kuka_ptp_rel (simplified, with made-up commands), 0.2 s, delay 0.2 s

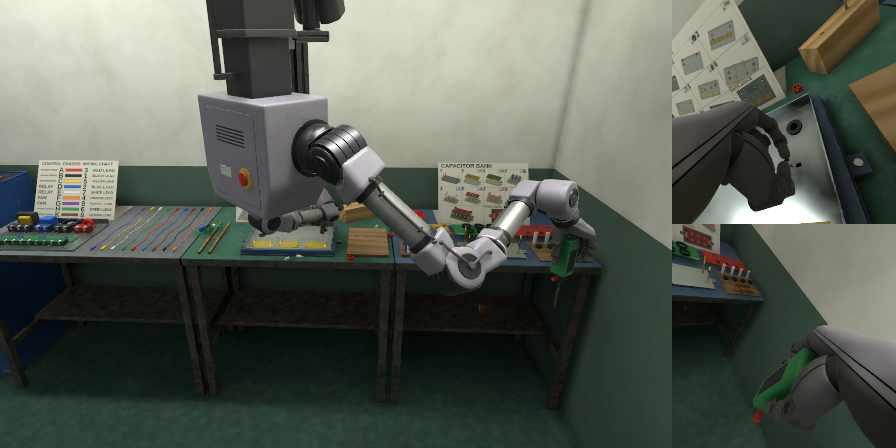R joints 20 43 94 35 -77 14, 555 -532 1063, 0 0 -100, 98 -21 0, 35, tips 16 21 124, 23 71 126, 5 71 125, -13 69 121, -32 65 109. L joints 14 7 68 -30 -64 70, 530 422 828, 3 3 -100, -49 -87 -4, 0, tips 15 -36 108, 21 -53 110, 5 -45 63, -12 -43 56, -28 -40 51. Torso joints 552. Base. Camera -552 -862 1599, 62 68 -40, 74 -68 -1

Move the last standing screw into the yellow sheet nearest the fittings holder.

R: PTP_REL {A1 -0.12, A2 0.05, A3 0.09, A4 0.04, A5 0.02, A6 0.07}
R: GRIP(20.5)
L: PTP_REL {A1 -4.33, A2 0.37, A3 5.44, A4 0.54, A5 -1.25, A6 -0.16}
